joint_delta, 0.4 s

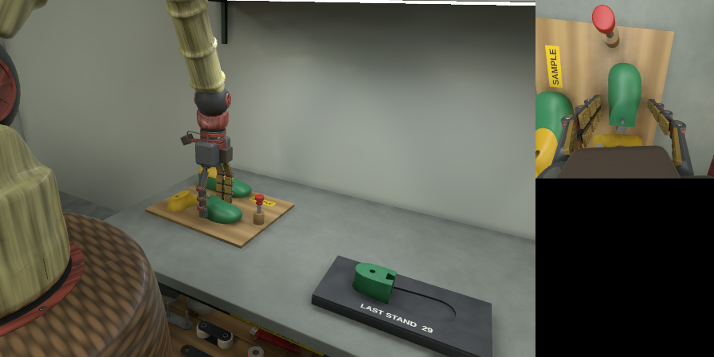R joints -28 38 33 77 0 33 100, 581 288 41, -1 -1 -100, -96 -29 1, 91. Torso joints 350. Camera -13 -398 495, 70 60 -38, 66 -75 4

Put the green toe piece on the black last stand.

R500501501499500496501464
